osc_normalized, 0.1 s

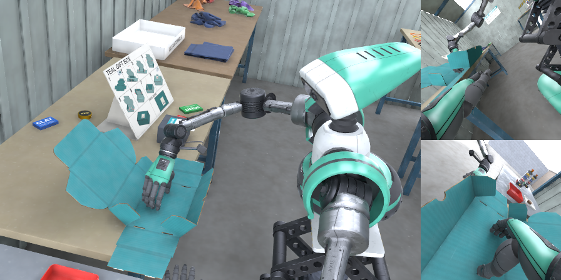R 541 -16 817, 1 1 -100, 13 99 1, 79, tips 15 -1 124, 21 93 125, 4 94 125, -13 95 122, -28 95 107. L 390 289 710, 4 -39 -92, -11 91 -40, 28, tips 55 -104 74, 27 -144 97, 5 -151 106, -18 -145 97, -40 -122 85. Base. Camera 306 1053 1683, 8 -86 -50, -98 -17 12

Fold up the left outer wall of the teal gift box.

[0.000, 0.000, 0.000, 0.000, 0.000, 0.000, -0.34, 0.000, 0.000, 0.000, 0.000, 0.000, 0.000, 0.000, 0.000, 0.000, 0.000, 0.000, 0.000, 0.000, 0.000, 0.000, 0.048, 0.001, 0.070, 0.016, -0.073, 0.041, 0.41, 0.000, 0.000, 0.000, 0.000, 0.000, 0.000, 0.000, 0.000, 0.000, 0.000, 0.000, 0.000, 0.000, 0.000, 0.000, 0.000, 0.000, 0.000]
